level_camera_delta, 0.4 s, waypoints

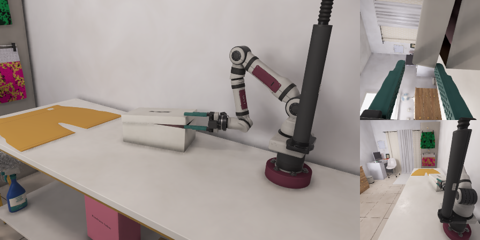R 46 426 1197, -98 5 22, 5 100 -2, 46. Camera 1342, 1 33 94, 100 -4 0

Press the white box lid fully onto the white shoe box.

R514500495502500505500
